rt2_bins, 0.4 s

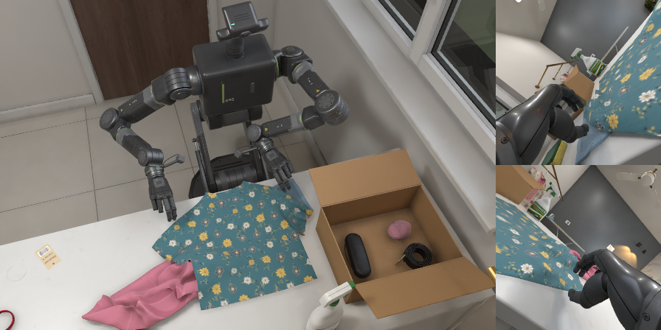R 467 -364 44, 63 -3 -77, 77 11 63, 33, tips 15 23 124, 24 71 125, 6 71 125, -10 40 66, -22 40 59. L 466 57 47, 63 30 -72, -76 6 -64, 34, tips 15 -23 124, 24 -71 125, 6 -71 125, -10 -40 66, -21 -39 59. Camera 1321 -344 1401, -58 18 -80, 29 96 0

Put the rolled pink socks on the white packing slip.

0 108 114 186 127 127 126 144 128 125 128 128 130 128 128 131 128 128 128 128 128 128 128 122 131 188 125 138 127 144 128 130 128 128 126 128 128 126 128 128 128 128 128 128 128
